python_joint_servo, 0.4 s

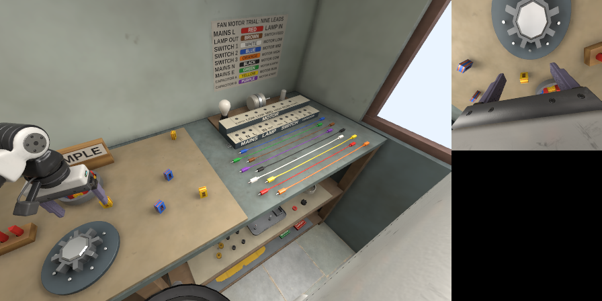R joints -78 95 78 113 81 98 152, 659 160 114, 2 0 -100, 14 99 0, 92. Torso joints 606. Base. Head -30 43. Camera 242 -41 553, 64 -36 -68, -49 -87 0
arm.servo_j([-1.357, 1.660, 1.361, 1.971, 1.415, 1.714, 2.645])
arm.gripper.move(0.092)
torso.move(0.606)
base.move(0.000, 0.000, 0.000)
head.move(-0.518, 0.742)

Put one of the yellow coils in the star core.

arm.servo_j([-1.177, 1.640, 1.437, 1.819, 1.483, 1.676, 2.749])
arm.gripper.move(0.042)
